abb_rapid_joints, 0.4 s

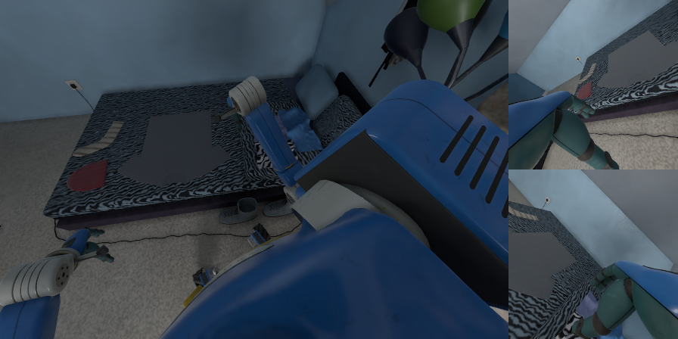R joints 15 14 3 127 -2 -102 21, 530 -280 726, 9 -4 -99, 93 -34 10, 68, tips 15 6 124, 21 88 125, 4 88 125. L joints -7 42 -11 122 20 -70 34, 460 299 575, 0 0 -100, -100 -10 0, 92, tips 15 7 124, 21 -99 126, 4 -101 125. Torso joints 395. Base. Head -37 59. Camera 106 -41 1171, 41 -32 -85, -61 -80 0
T_ROB_R: MoveAbsJ [14.6,13.7,2.9,126.9,-2.5,-101.7,21.5], vmax, fine, tool0;
T_ROB_R: g_MoveTo 67.6;
T_ROB_R: Set_thumb [15.1,5.6,124.4];
T_ROB_R: Set_index [21.1,88.5,125.2];
T_ROB_R: Set_middle [4.2,87.9,125.4];
T_ROB_L: MoveAbsJ [-6.8,41.5,-11.1,122.5,19.8,-70.2,34.2], vmax, fine, tool0;
T_ROB_L: g_MoveTo 92.3;
T_ROB_L: Set_thumb [15.2,7.3,124.5];
T_ROB_L: Set_index [21.1,-98.9,126.4];
T_ROB_L: Set_middle [4.2,-101.2,125.5];
Set_torso [395.3];
Set_base [0.0,0.0,0.0];
Set_head [-37.2,58.5];

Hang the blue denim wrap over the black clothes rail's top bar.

T_ROB_R: MoveAbsJ [15.0,13.8,3.0,127.0,-2.4,-102.2,21.4], vmax, fine, tool0;
T_ROB_R: g_MoveTo 67.7;
T_ROB_R: Set_thumb [15.1,5.1,124.1];
T_ROB_R: Set_middle [4.1,88.0,125.3];
T_ROB_L: MoveAbsJ [-6.7,41.6,-10.9,122.8,20.0,-70.6,34.2], vmax, fine, tool0;
T_ROB_L: g_MoveTo 91.8;
T_ROB_L: Set_thumb [15.4,7.4,124.9];
T_ROB_L: Set_index [21.1,-100.9,125.7];
T_ROB_L: Set_middle [4.2,-101.3,124.8];
Set_torso [382.9];
Set_base [0.0,0.1,0.0];
